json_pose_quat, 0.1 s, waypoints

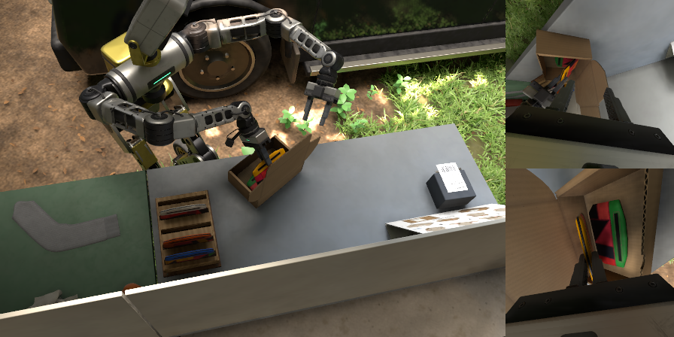R 544 87 878, 69 -3 -72, -72 3 -69, 10. L 576 284 969, 33 -71 -63, 94 17 30, 55. Base. Camera 993 -538 2146, -32 39 -87, 72 70 5
{"right": {"position": [0.544, 0.087, 0.878], "rotation": [0.259, -0.641, 0.670, -0.270], "gripper": 0.010}, "left": {"position": [0.576, 0.284, 0.969], "rotation": [0.404, 0.624, 0.651, -0.156], "gripper": 0.055}, "base": [0.000, 0.000, 0.000]}

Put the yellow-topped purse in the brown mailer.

{"right": {"position": [0.552, 0.086, 0.856], "rotation": [0.272, -0.636, 0.663, -0.286], "gripper": 0.000}, "left": {"position": [0.576, 0.283, 0.969]}}
